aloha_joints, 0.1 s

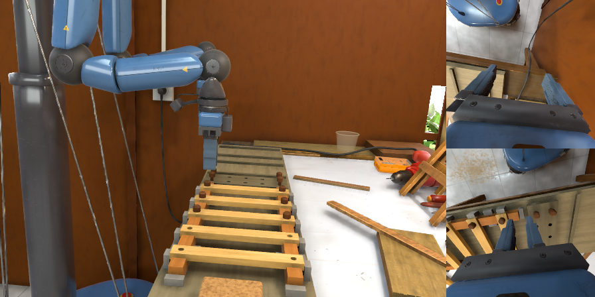R joints 9 -16 113 0 -98 3, 334 -258 102, 0 -1 -100, 22 98 -1, 25. L joints 18 -9 114 0 -105 -30, 363 305 137, 0 -1 -100, 21 98 -1, 94. Torso joints 814. Base. Camera 241 -1128 349, 13 96 -24, 99 -13 4
[0.308, -0.151, 1.983, 0.005, -1.837, -0.523, 1.00, 0.160, -0.272, 1.979, -0.008, -1.708, 0.057, 0.26, 0.814, 0.000, 0.000, 0.000]

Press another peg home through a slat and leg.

[0.308, -0.151, 1.983, 0.006, -1.837, -0.523, 1.00, -0.021, -0.250, 1.952, 0.002, -1.702, 0.240, 0.26, 0.814, 0.000, 0.000, 0.000]
